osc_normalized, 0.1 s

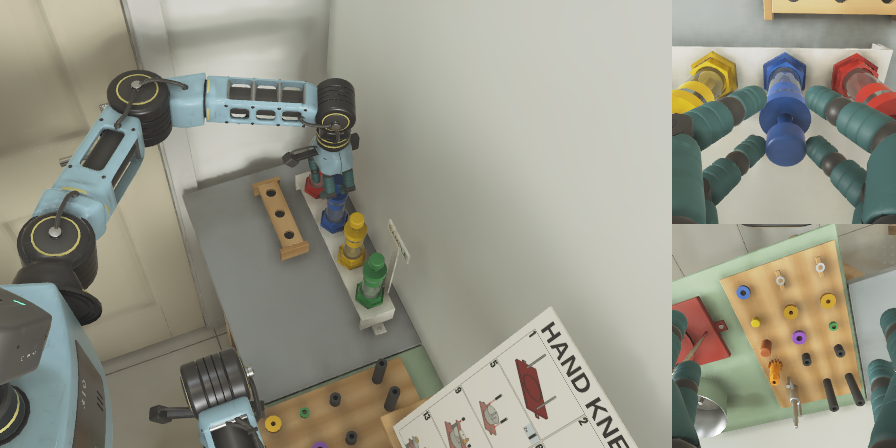R 284 29 282, 0 0 -100, 0 100 0, 112, tips 19 -66 131, 19 66 131, -19 66 131, -19 -66 131. L 468 508 195, 0 0 -100, -31 95 0, 22, tips 19 20 131, 19 -18 130, -19 -19 131, -19 22 131. Base. Camera 359 -248 1308, 9 51 -85, 100 -8 5

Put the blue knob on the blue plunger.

[0.000, 0.000, 0.000, 0.000, 0.000, 0.000, -1.00, 0.000, 0.000, 0.000, 0.000, 0.000, 0.000, 0.000, 0.000, 0.000, 0.000, 0.000, 0.000, -0.002, 0.002, 0.000, -0.001, 0.001, -0.007, 0.53, 0.000, 0.015, 0.000, 0.000, -0.018, 0.003, 0.000, -0.019, 0.002, 0.000, 0.016, 0.003, 0.000, 0.000, 0.000]
